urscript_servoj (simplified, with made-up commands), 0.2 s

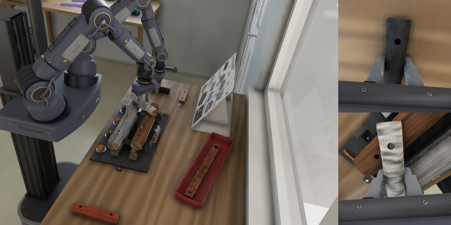R joints -48 58 -10 92 -9 44 86, 391 106 106, 0 0 -100, -59 -81 0, 33. L joints 23 43 -17 103 -12 24 -24, 388 424 4, 0 0 -100, 0 -100 0, 33. Torso joints 576. Base. Camera 686 -1027 910, -12 80 -58, 97 21 9
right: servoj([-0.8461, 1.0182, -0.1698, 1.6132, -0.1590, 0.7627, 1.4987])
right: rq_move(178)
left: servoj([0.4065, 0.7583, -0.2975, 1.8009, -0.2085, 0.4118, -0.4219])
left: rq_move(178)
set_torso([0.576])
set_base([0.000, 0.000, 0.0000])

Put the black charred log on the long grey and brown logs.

right: servoj([-0.8462, 1.0186, -0.1700, 1.6154, -0.1591, 0.7613, 1.4990])
right: rq_move(125)
left: servoj([0.3941, 0.7134, -0.3012, 1.8149, -0.2114, 0.4424, -0.4228])
left: rq_move(255)
